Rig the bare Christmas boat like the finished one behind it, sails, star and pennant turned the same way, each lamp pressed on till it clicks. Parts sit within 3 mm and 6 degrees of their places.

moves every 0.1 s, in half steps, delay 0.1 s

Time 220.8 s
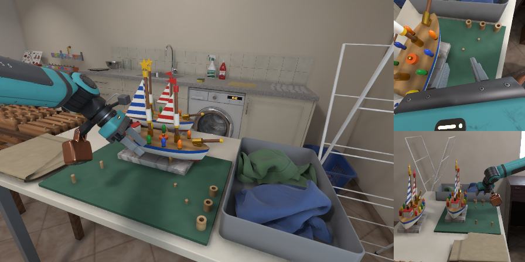C523 R463573378568573509513499401050

hold
hold
hold
hold
hold
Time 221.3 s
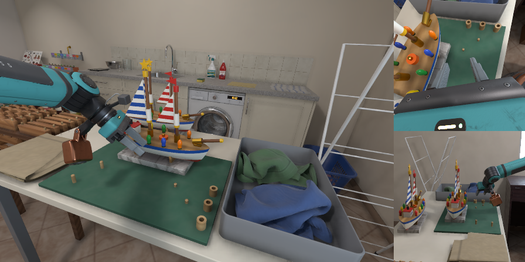C523 R463573378568573509513499401050

hold
hold
hold
hold
hold
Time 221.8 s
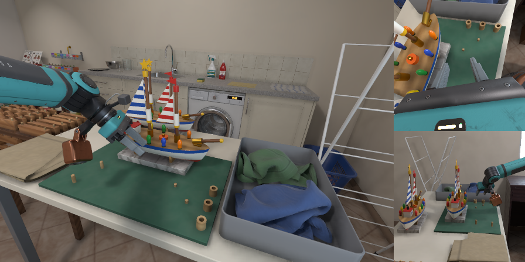C523 R463573378568573509513499401050

done
